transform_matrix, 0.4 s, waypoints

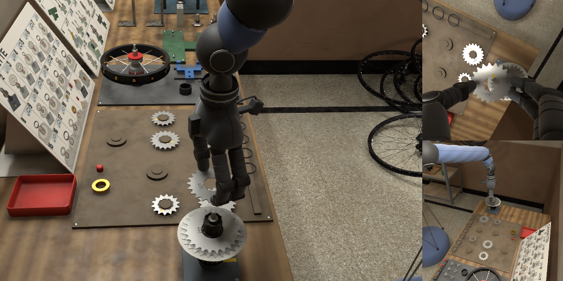R 697 -485 172, -1 -1 -100, 34 94 -1, 64, tips 0 -44 172, 15 43 174, -15 43 173. Base. Camera 1137 -88 728, -58 -53 -62, -70 71 4
matrix: -0.940 0.342 -0.011 0.697 0.342 0.940 -0.011 -0.485 0.007 -0.014 -1.000 0.172; gripper: 0.064; thumb: 0.000 -0.044 0.172; index: 0.015 0.043 0.174; middle: -0.015 0.043 0.173
base: 0.000 0.000 0.000

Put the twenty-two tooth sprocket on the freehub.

matrix: -0.847 0.531 -0.004 0.736 0.531 0.847 -0.006 -0.445 0.000 -0.008 -1.000 0.156; gripper: 0.049; thumb: 0.000 -0.035 0.170; index: 0.015 0.036 0.173; middle: -0.015 0.036 0.172
